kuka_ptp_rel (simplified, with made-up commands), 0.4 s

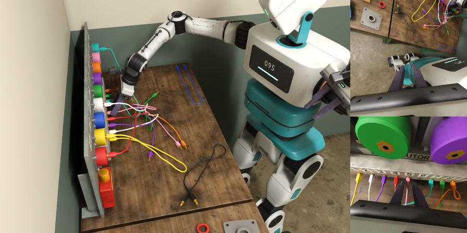R joints 90 58 -100 90 65 -63 60, 606 -403 71, 44 -17 -88, -35 -94 0, 28. L joints 134 86 -69 138 154 -101 77, 165 221 339, 3 -41 -91, 4 -91 41, 28. Torso joints 384. Base. Camera 896 660 953, -37 -66 -65, -87 49 0

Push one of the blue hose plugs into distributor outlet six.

R: PTP_REL {A1 10.18, A2 6.11, A3 0.13, A4 12.05, A5 4.13, A6 -10.17, A7 1.97}
L: PTP_REL {A1 0.18, A2 -0.48, A3 0.16, A4 -0.46, A5 0.20, A6 -0.17, A7 0.31}
L: GRIP(28.7)
SET_torso({t1 -2.6})
